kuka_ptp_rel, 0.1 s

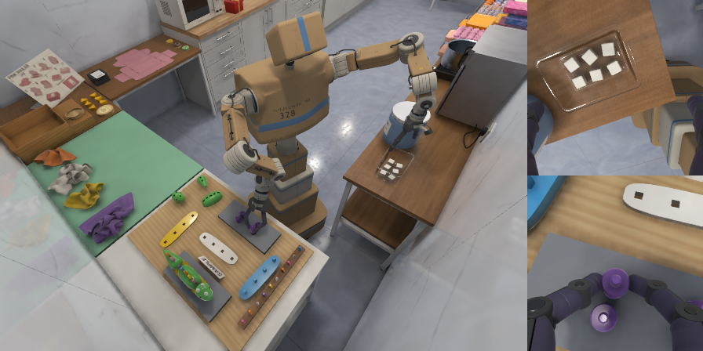R joints 97 25 -143 117 -77 -37 -26, 364 -413 877, 35 -51 -79, -82 -57 1, 19, tips 0 -18 146, 0 17 147. L joints 123 38 -127 89 -75 25 -134, 431 359 1041, 0 0 -100, 0 -100 0, 126, tips 0 75 146, 0 -74 147. Torso joints 550. Base. Camera 871 -569 1915, -56 26 -79, 49 87 -7

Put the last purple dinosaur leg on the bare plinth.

R: PTP_REL {A1 -0.44, A2 -0.04, A3 -0.07, A4 -0.51, A5 0.31, A6 -0.25, A7 -0.29}
R: GRIP(3.7)
